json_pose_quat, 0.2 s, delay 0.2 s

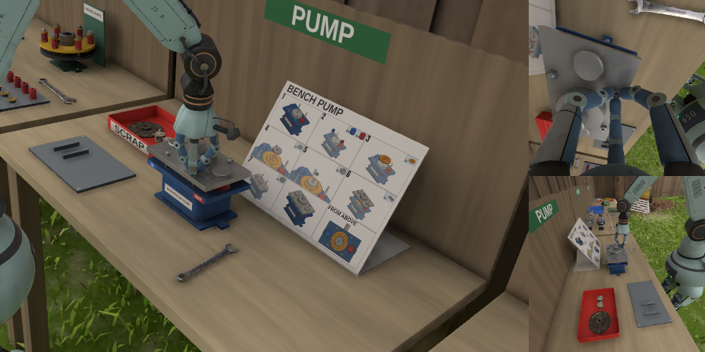R 399 -134 145, 7 6 -100, -97 23 -5, 9, tips 0 -13 147, 11 7 146, -11 4 146. Base. Camera -324 -1022 758, 64 60 -48, 73 -68 12
{"arm": {"position": [0.399, -0.134, 0.145], "rotation": [0.044, -0.619, 0.784, 0.001], "gripper": 0.009, "thumb": [0.000, -0.013, 0.147], "index": [0.011, 0.007, 0.146], "middle": [-0.011, 0.004, 0.146]}, "base": [0.000, 0.000, 0.000]}

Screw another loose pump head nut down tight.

{"arm": {"position": [0.399, -0.134, 0.149], "rotation": [0.041, -0.879, 0.475, -0.017], "gripper": 0.014, "thumb": [0.000, -0.016, 0.147], "index": [0.013, 0.008, 0.146], "middle": [-0.014, 0.006, 0.146]}}
